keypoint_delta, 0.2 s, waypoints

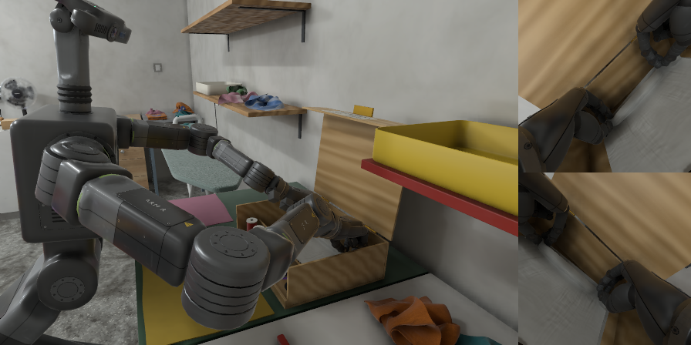R 219 450 704, 25 95 17, 77 -30 57, 0, tips 17 44 122, 24 53 124, 6 58 125, -10 41 59, -22 40 54. L 156 457 863, 30 95 5, -95 30 -12, 2, tips 16 -37 122, 24 -52 126, 6 -54 123, -10 -41 60, -22 -41 53. Base. Camera 492, 0 32 95, 100 1 0

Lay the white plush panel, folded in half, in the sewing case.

R499499500471512478529490521t497474503i500517501m501516500r500500503l501499505 L499498500467511495534490503t498517502i499479500m501479503r500500503l501502506 B500500500
